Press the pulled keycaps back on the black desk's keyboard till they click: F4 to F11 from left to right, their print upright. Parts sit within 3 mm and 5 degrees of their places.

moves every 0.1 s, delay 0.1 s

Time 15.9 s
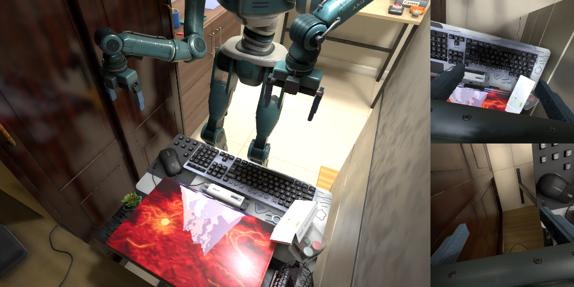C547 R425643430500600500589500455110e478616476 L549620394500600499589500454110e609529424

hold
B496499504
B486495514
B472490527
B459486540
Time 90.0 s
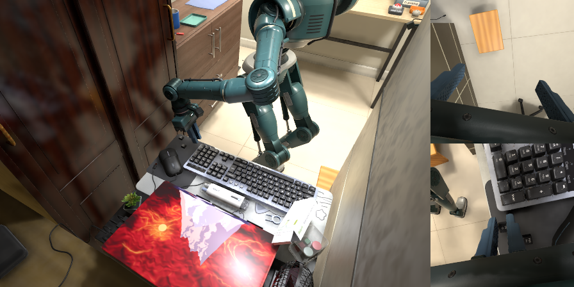C547 R482683428530594485455500411015e533610410 L704646502500600499573500568110e695556568

R515484482
R522490472
R526495465
R528498462
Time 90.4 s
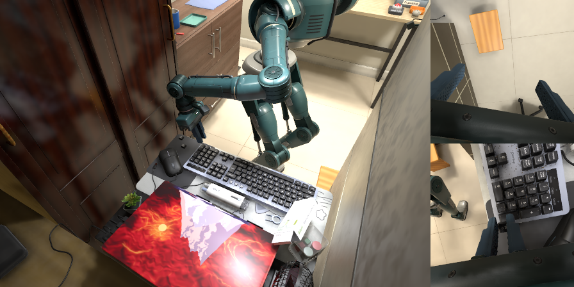C547 R489676420530594485455500411015e543607409 L704646502500600499573500568110e695556568

R529500462
R530501462
R529501463
R529500462
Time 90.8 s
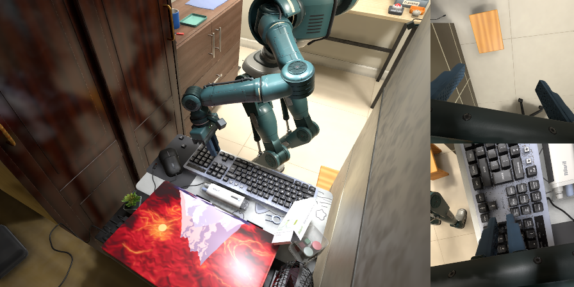C547 R500676406530594485455500411015e557604409 L704646502500600500573500568110e695556568

R529500462
R529501462
R528502463
R524504469
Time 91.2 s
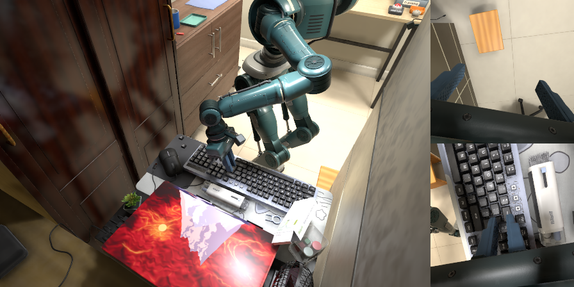C547 R514676387530594485455500411015e567601412 L704646502500600499573500568110e695556568

R517506477500501500500
R510507486
R506506493
R503504497
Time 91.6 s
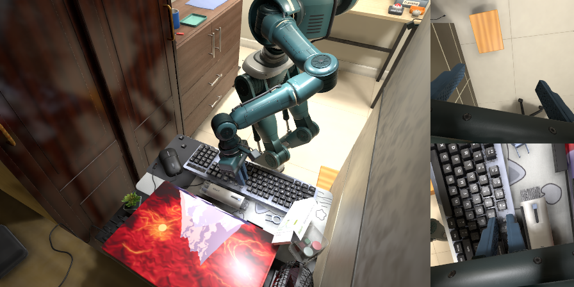C547 R522678377530594485454500411015e571601413 L704646502500600499573500568110e695556568

hold
hold
hold
hold
R499502500
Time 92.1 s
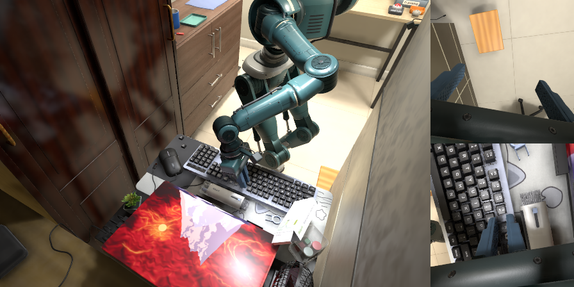C547 R523680376530594484454500411015e571602413 L704646502500600499573500568110e695556568

R498504500
R499505500
R500504500
hold
